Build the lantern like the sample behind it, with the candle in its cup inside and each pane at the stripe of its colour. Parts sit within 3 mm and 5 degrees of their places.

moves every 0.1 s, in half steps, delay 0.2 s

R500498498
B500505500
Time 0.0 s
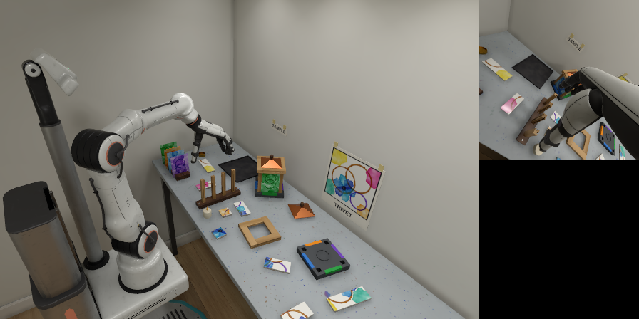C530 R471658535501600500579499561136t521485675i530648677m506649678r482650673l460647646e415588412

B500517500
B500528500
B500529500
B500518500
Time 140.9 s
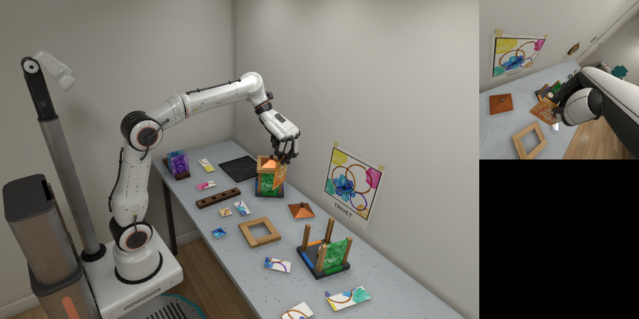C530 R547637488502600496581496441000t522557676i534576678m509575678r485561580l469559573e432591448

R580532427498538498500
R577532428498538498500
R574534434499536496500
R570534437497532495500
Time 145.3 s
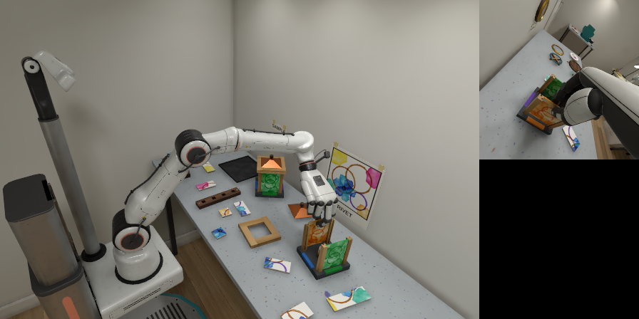C530 R581684458503600492539491408000t522557676i534577678m508575678r485561580l469559573e466609455

R498500498t500499500i500501500m500501500
Rt500499500m500501500
Rt500498500i500502500m500502500
Rt500498500i500503500m500502500
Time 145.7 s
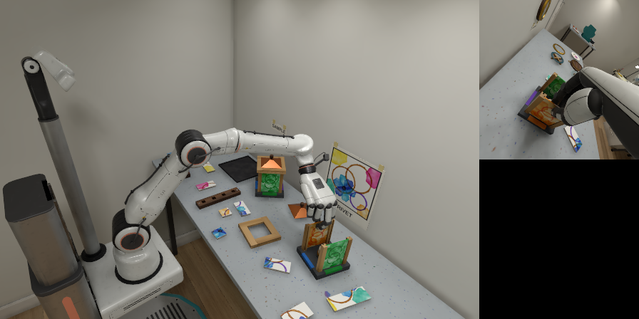C530 R581687459503600492540491409000t522555677i534577678m509576678r485561580l469559573e466609455

Rt500494500i500506500m500507500r500499502l500499502
Rm500507500r500498506l500500504
R498498500r500498505l500499505
R498496500r500498509l502497508
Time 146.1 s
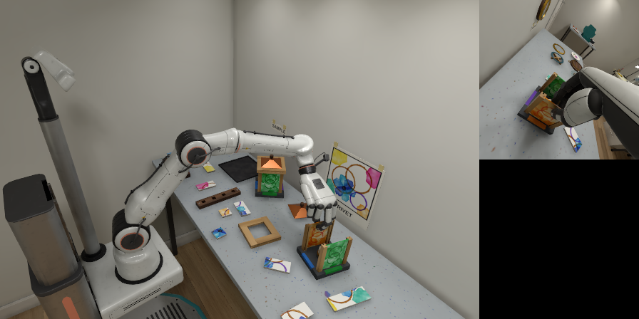C530 R581687458502600492540491409007t522552677i534581678m509579678r485560580l469559573e466609455

R498478500l502497505
R498454500502498500500r500499507l501498504
R496426501502490500500r500500503l500500503
R491408505500480502500r500500502
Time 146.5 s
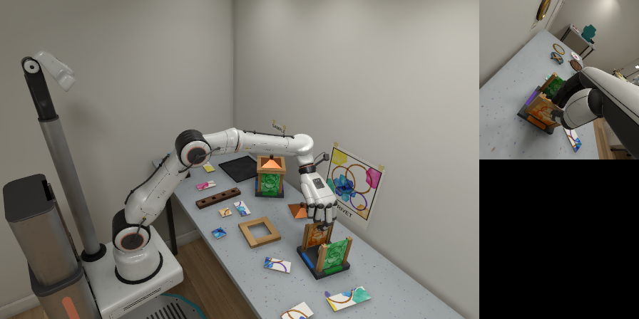C530 R581685458502600492540491409015t522549677i534584678m509585678r486557590l470556581e466609455

R479402517500470502500r500500501l501500502
R465406528500460502500
R446418541502456502500
R434436553501458504500
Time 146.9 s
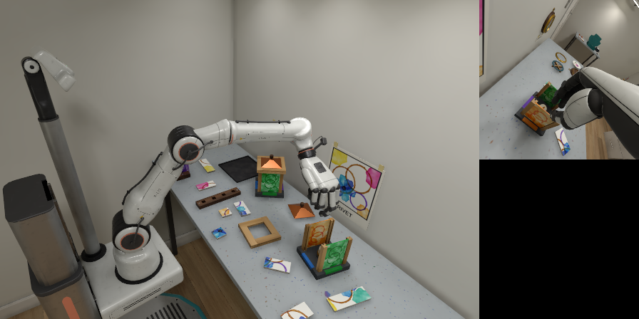C530 R579667460502600492552492415015t522549677i534584678m509585678r486557593l469556584e459603453

R426454562499458504500
R422468566502458502500
R417478567502456502500
R417484567501456504500
